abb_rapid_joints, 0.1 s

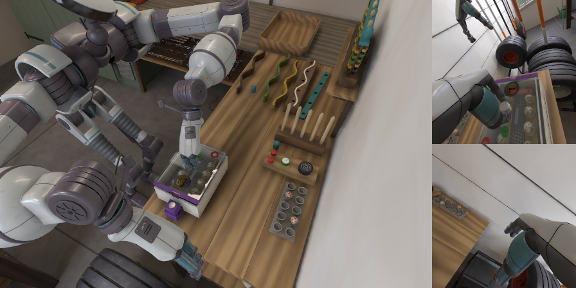R joints 133 74 -81 100 -100 75 -154, 751 -484 283, -1 0 -100, 100 0 -1, 119, tips 21 -14 152, 30 130 154, 6 130 155. L joints 134 24 -98 115 74 -52 40, 614 -174 143, 2 0 -100, -51 86 -1, 10, tips 22 -37 152, 24 -79 154, 9 -55 78. Torso joints 352. Base. Camera 930 -586 880, -29 56 -78, 90 44 -2
T_ROB_R: MoveAbsJ [133.0,74.4,-81.4,100.1,-100.2,74.8,-153.6], vmax, fine, tool0;
T_ROB_R: g_MoveTo 119.0;
T_ROB_R: Set_thumb [21.3,-13.6,151.9];
T_ROB_R: Set_index [29.9,129.6,153.6];
T_ROB_R: Set_middle [5.8,130.3,154.5];
T_ROB_L: MoveAbsJ [134.0,24.2,-98.4,115.1,73.6,-51.5,40.1], vmax, fine, tool0;
T_ROB_L: g_MoveTo 9.7;
T_ROB_L: Set_thumb [21.5,-36.9,152.4];
T_ROB_L: Set_index [23.8,-78.6,154.3];
T_ROB_L: Set_middle [8.9,-55.4,78.4];
Set_torso [352.0];
Set_base [0.0,0.0,0.0];

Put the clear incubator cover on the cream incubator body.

T_ROB_R: Set_thumb [21.2,-13.5,151.9];
T_ROB_R: Set_index [30.0,129.5,153.6];
T_ROB_R: Set_middle [5.7,130.2,154.5];
T_ROB_L: MoveAbsJ [133.4,24.4,-98.4,114.9,74.0,-50.8,38.9], vmax, fine, tool0;
T_ROB_L: g_MoveTo 0.0;
T_ROB_L: Set_thumb [23.6,-54.9,147.3];
T_ROB_L: Set_index [26.4,-61.1,148.9];
T_ROB_L: Set_middle [8.9,-55.4,78.3];
Set_base [-0.1,-0.1,0.0];
